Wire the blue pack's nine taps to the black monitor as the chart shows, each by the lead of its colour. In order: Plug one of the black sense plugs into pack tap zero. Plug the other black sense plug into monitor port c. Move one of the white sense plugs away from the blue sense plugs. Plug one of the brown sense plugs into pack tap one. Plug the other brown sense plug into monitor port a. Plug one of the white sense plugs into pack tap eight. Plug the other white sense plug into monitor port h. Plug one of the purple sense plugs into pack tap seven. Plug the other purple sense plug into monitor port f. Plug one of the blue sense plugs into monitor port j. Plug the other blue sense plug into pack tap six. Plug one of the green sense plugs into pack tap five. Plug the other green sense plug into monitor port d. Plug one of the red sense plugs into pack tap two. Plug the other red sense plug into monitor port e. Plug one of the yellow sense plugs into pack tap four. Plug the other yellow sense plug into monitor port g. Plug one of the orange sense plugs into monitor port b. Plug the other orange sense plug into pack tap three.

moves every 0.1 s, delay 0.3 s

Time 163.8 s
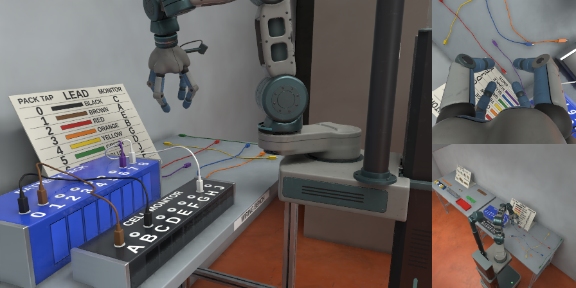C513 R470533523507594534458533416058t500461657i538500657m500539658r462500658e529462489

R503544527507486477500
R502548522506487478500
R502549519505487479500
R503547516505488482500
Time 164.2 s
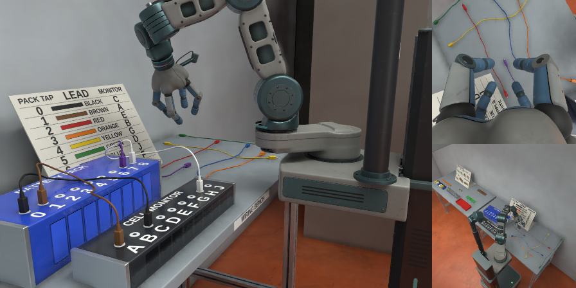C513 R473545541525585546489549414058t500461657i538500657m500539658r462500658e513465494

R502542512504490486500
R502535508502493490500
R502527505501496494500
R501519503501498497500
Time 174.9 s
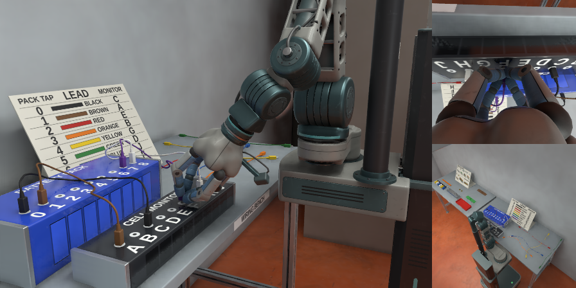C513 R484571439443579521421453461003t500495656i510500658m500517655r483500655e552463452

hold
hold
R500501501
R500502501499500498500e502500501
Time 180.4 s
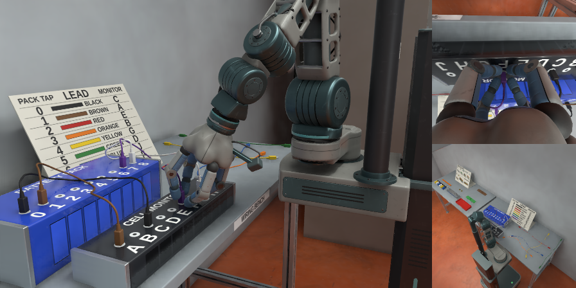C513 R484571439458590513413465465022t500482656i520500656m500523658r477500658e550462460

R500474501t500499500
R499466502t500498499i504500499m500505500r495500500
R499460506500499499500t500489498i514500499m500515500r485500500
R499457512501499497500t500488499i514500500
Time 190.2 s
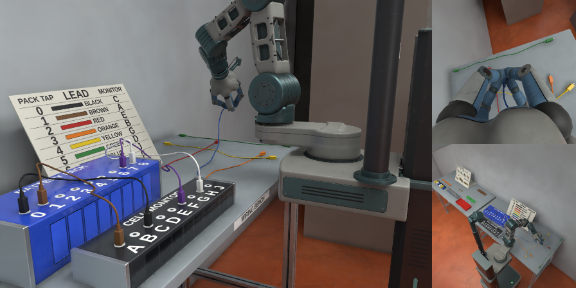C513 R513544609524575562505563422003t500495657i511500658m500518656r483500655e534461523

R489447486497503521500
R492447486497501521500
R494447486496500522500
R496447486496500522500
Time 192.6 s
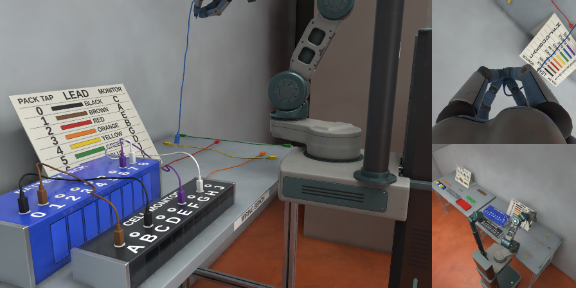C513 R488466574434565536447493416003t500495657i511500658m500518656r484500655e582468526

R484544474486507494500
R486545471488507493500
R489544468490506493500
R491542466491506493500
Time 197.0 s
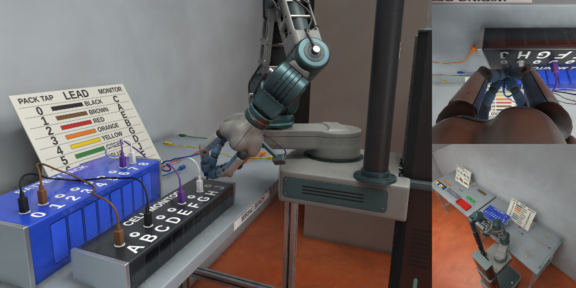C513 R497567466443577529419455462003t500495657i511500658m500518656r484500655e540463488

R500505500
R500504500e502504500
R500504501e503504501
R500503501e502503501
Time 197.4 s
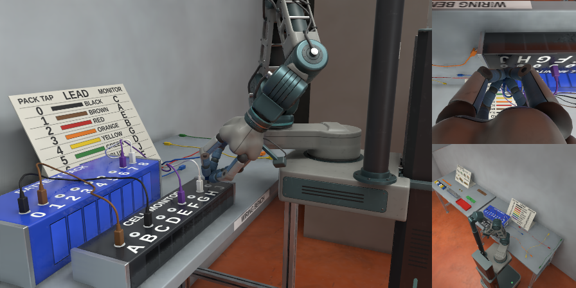C513 R497569465444578528419456462003t500495657i511500658m500518656r484500655e540463488

R500503500499499499500e501503503
R500503500499500498500
R500503501498500495500
R499503500497500492500
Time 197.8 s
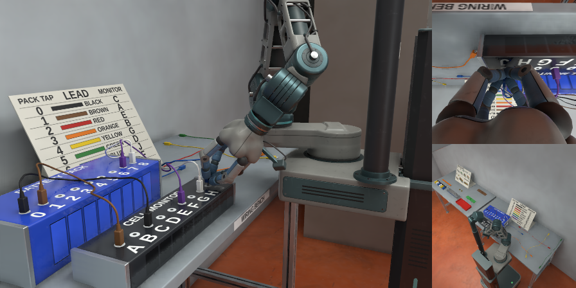C513 R497570465444578528419456462003t500495657i511500658m500518656r484500655e541465487

R499504501495500489500
R499505502494500488500
R498506501493500488500
R499506500494500489500
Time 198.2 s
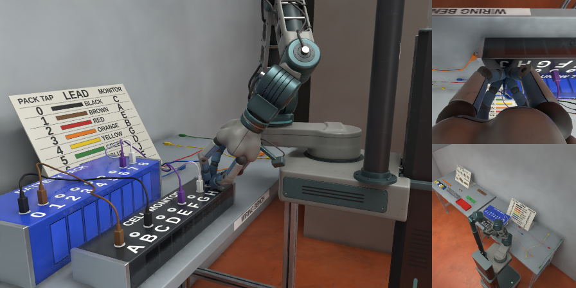C513 R497571465451583525415461463003t500495657i511500658m500518656r484500655e540464491

R500500500500500500500
R500500500503500505500i467500476
R500501500502500503500
hold
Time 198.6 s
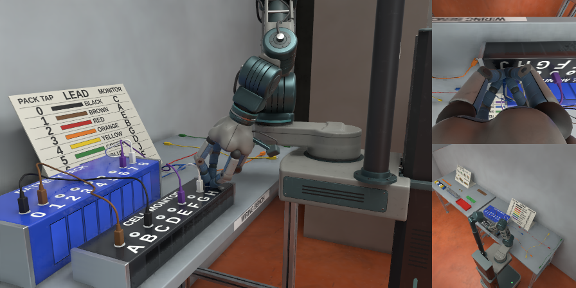C513 R497572465463591518411470467003t500495656i511500658m500517656r484500655e537463500

hold
Rt500521486
hold
R500500500t500516489i472500480m500475485r524500485
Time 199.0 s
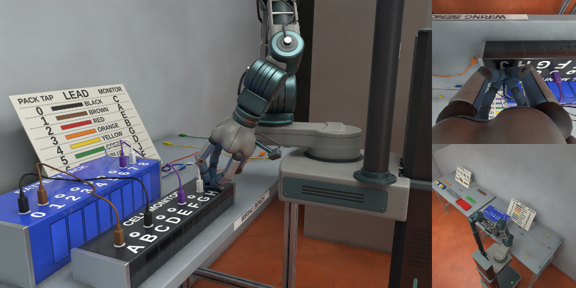C513 R497572465458589521412467465003t500495656i511500658m500518656r484500655e538463498

Rt500501496i489500492m500488494r511500495
Rt500488501i506500499m500501501r498500501
Rt500488501i510500500m500504502r495500502
Rt500486502r495500502
Ri507500501m500503501r496500502
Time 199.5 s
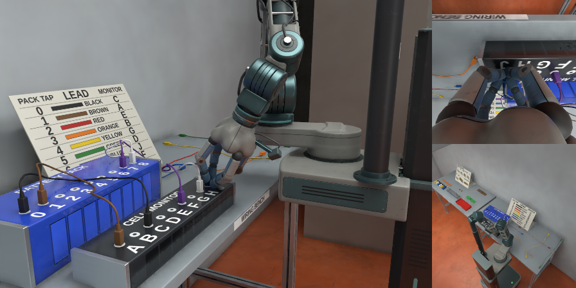C513 R497572465459589521412467465005t500494656i512500657m500518656r483500656e538463498

Rt500493501i507500501r497500501
Rt500494502i507500502r499500500
R501500500t500494502i507500502m500500499r501500500
R501498500t500491502i509500502m500501499r499500499
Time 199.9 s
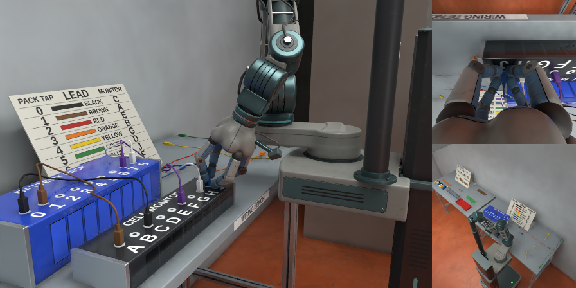C513 R497571465458589521412467465020t500482656i518500656m500522658r478500658e538463498

R504495499t500491502i509500503m500501500
R508491496t500493502r499500500
R514486494t500499500i500500501
R519483492501499499500t500499499i500500499m500504500r496500500
R516478496502497497500t500489499i511500499m500515500r485500500
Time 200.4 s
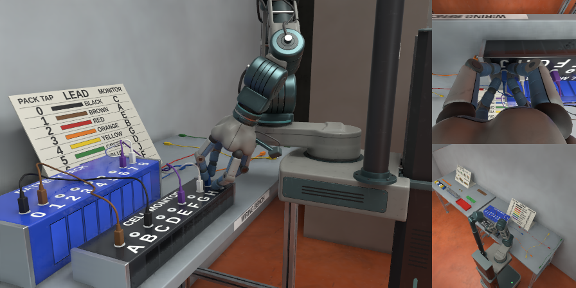C513 R498570465459589521412467465029t500475658i525500658m500523657r477500657e538463499

R509474505504496494500
R498474517507493490500
R489477528509489486500
R483483536511486483500
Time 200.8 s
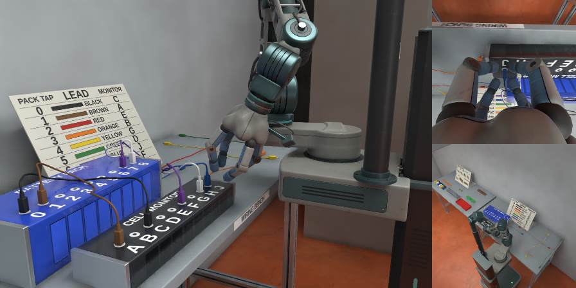C513 R505563463460589521412469463037t500471657i528500658m500527658r473500657e539462503

R480490541511485481500
R479495543511485481500
R479497544510484482500
R479499544509484483500
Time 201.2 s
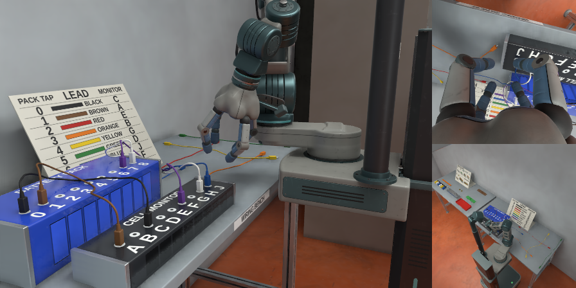C513 R502553473474593526416491447057t500461657i539500658m500538658r462500658e539461514

R480501544509484483500
R480502544508484483500
R481502543507485483500
R481502543506485484500
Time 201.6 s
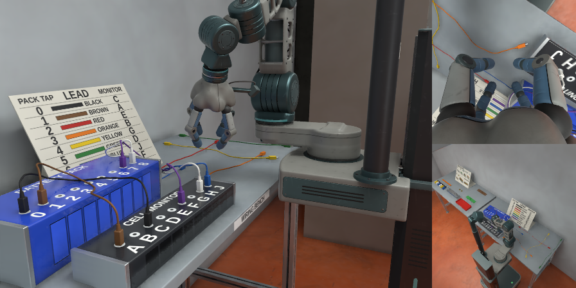C513 R493552492493593535432521430058t500461657i539500658m500538658r462500658e539461516

R481502542506484484500
R482503543506484484500
R482505543505484483500
R481509542505483481500
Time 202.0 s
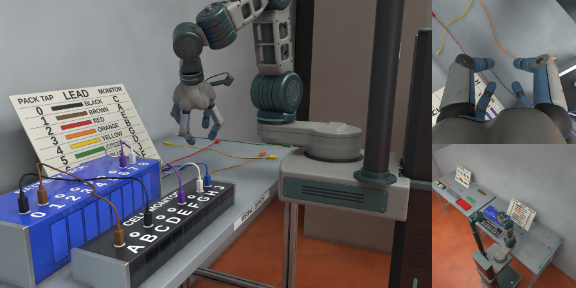C513 R486552511508590543458542420058t500461657i539500658m500538658r462500658e532462513

R481514541506482480500
R483522536507482478500
R486529530506482477500
R489533522505484480500
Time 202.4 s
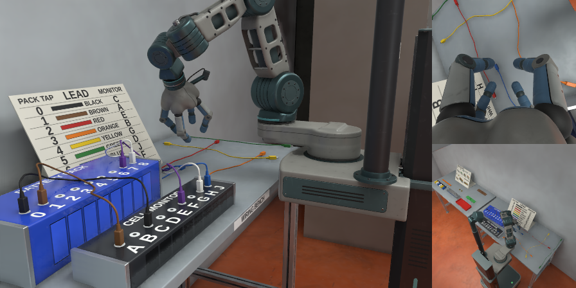C513 R478554530520584551491554416058t500461657i539500658m500538658r462500658e520466509

R492535515505487484500
R495531509504490489500
R496525504502494493500
R498517501501497496500
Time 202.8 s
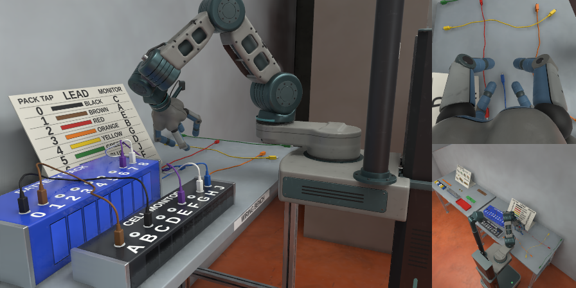C513 R473565543531571563529555422058t500461657i539500658m500538658r462500658e501477504

R499510501
R500505500
R500501500
hold
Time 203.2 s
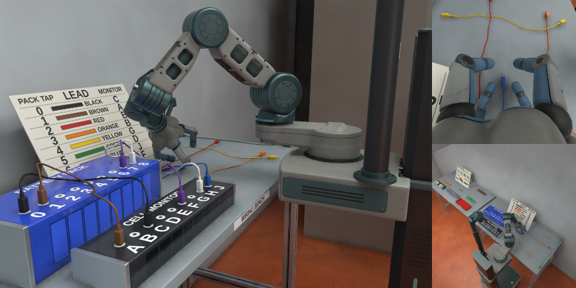C513 R471576546534565568544553427058t500461657i539500658m500538658r462500658e492486500

hold
R500502500500499500500t500502500i497500500m500497500r503500500
R500503500t500512500i487500500m500487500r512500500
R500504500r512500500
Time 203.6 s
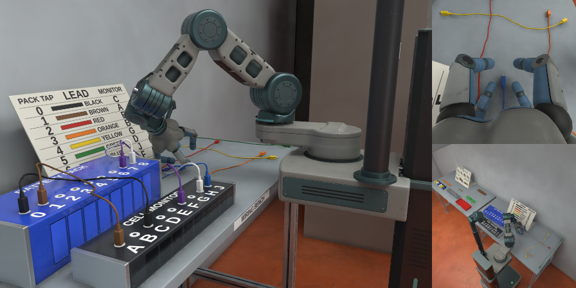C513 R471577546534565568544553428058t500461657i539500658m500538658r462500658e492487500

R500504500500499500500t500506500i495500500m500495500r505500500
R500504500t500507497i489500496m500489496r511500496
R500503500t500503500i497500500m500498500r503500500
R500503500t500507498i489500496m500489496r510500496
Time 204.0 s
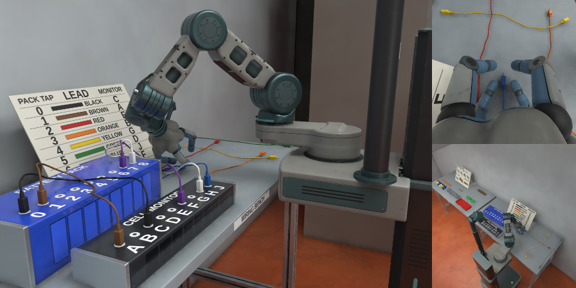C513 R471578546533565569545553428040t500470658i530500658m500530658r470500658e491487500

R500504500500499500500t500510496i483500492m500483492r516500493
R500507500t500499501i501500501m500502501r498500501
R500509499i507500503r494500503
R500510500
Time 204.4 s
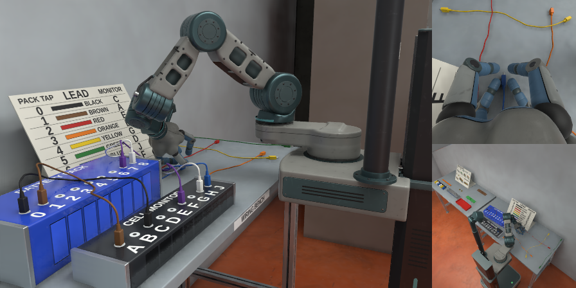C513 R471580546533565569545553429028t500476657i523500657m500523656r476500656e491488500

R500510500t500503501i500500502m500500502r500500502
R500508500i497500501m500497501
R500505500t500505500
Rt500505500i495500500m500503501r496500501
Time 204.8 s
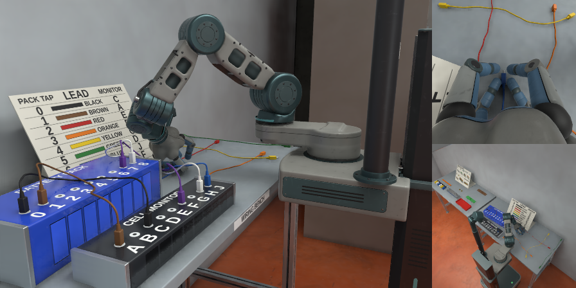C513 R471583546532564569546553429028t500475657i523500657m500523657r477500656e490490499

Rt500505500i495500500r496500501
Rt500505500i495500500
Rt500505500i495500500
Rt500505500i495500500
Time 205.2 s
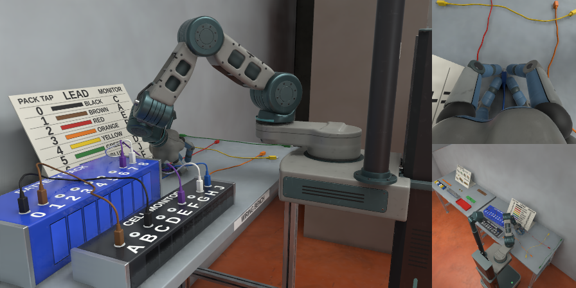C513 R471585546532564569546554429019t500481658i520500658m500519657r480500656e489491499

Rt500505500i495500500
Rt500505500i495500500
Rt500506500i494500500
Ri494500499
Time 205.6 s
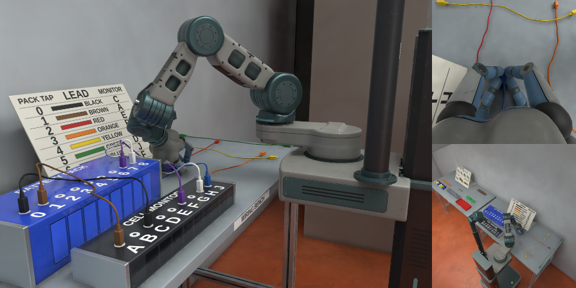C513 R471585546532565569546554429013t500487658i514500658m500520656r480500656e489490499

Rt500506496i491500495m500495498r504500499
Rt500513491i479500486m500484492r515500493
R500502500t500520485i469500477m500473484r526500485
Rt500522485i467500475m500471482r528500482
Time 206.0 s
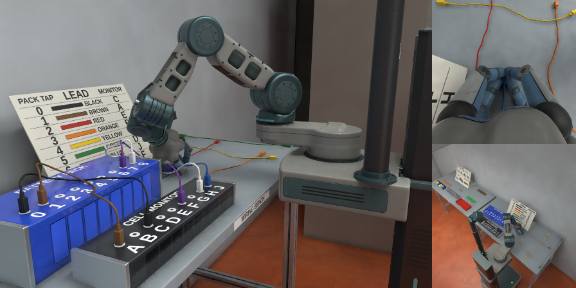C513 R471585546532565569546554429010t500490659i511500659m500520656r480500656e489490499

R501500501t500521486m500472482
R501498501
R500495501
R500490500
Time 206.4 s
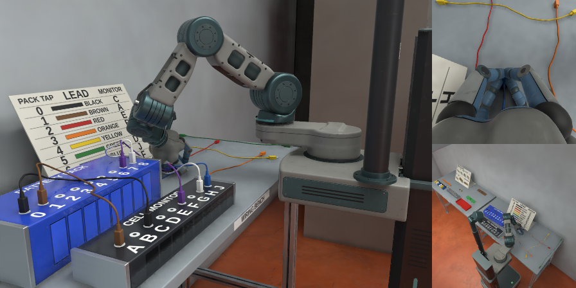C513 R471585546532565569546553429005t500493656i509500657m500517655r483500655e489491499

R500486500e506495503
R500485500
R500485500
R500490499
